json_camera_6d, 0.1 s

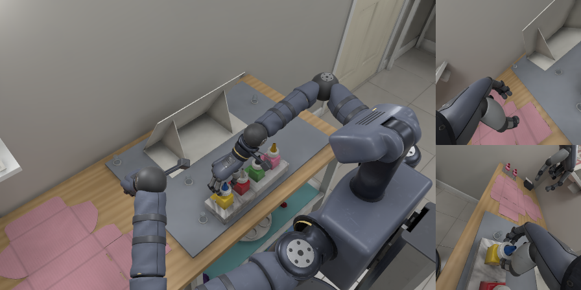R 25 145 1209, -1 68 73, -90 32 -31, 33, tips 14 23 124, 24 70 125, 6 71 125, -10 43 56, -22 42 51. L -205 145 1045, -1 67 74, 59 60 -53, 48, tips 15 -15 125, 24 -78 126, 6 -78 125, -10 -41 66, -21 -39 59. Base. Camera 1985, 1 -67 -74
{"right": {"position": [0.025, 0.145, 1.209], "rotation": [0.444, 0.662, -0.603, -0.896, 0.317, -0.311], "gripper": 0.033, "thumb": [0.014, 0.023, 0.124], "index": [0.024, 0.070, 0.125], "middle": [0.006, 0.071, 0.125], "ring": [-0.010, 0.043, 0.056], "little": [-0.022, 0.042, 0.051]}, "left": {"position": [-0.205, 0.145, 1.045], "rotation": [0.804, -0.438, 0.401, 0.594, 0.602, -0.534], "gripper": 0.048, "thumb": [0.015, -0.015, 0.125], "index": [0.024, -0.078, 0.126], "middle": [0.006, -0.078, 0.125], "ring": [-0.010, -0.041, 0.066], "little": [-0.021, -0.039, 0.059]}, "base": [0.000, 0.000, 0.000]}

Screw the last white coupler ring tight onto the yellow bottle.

{"right": {"position": [0.024, 0.146, 1.211], "rotation": [0.114, 0.731, -0.673, -0.993, 0.078, -0.083], "gripper": 0.018, "thumb": [0.016, 0.050, 0.115], "index": [0.022, 0.057, 0.121], "middle": [0.005, 0.057, 0.120], "ring": [-0.011, 0.043, 0.056], "little": [-0.022, 0.041, 0.050]}, "left": {"position": [-0.206, 0.144, 1.046], "rotation": [0.805, -0.438, 0.401, 0.594, 0.601, -0.535], "gripper": 0.047, "thumb": [0.015, -0.015, 0.125], "index": [0.024, -0.078, 0.126], "middle": [0.006, -0.079, 0.126], "ring": [-0.010, -0.041, 0.066], "little": [-0.021, -0.039, 0.059]}, "base": [0.000, 0.000, 0.000]}
